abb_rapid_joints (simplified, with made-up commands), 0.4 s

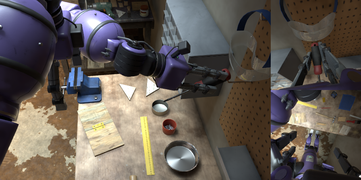R joints 129 47 -65 80 -56 115 -107, 413 5 623, 0 0 -100, 0 -100 0, 128. L joints 116 50 -91 80 51 -56 -102, 798 70 546, 93 3 -38, 5 -100 4, 29. Torso joints 551. Camera 526 -418 1042, 8 68 -73, 99 -11 0
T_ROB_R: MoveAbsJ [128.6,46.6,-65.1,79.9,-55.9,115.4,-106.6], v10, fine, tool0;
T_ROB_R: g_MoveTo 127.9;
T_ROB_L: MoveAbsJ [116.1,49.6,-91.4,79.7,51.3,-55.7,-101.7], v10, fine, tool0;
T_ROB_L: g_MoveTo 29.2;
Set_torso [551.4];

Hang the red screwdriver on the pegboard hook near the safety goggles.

T_ROB_L: MoveAbsJ [115.1,49.1,-91.5,79.0,50.4,-55.0,-101.3], v30, fine, tool0;
T_ROB_L: g_MoveTo 0.4;
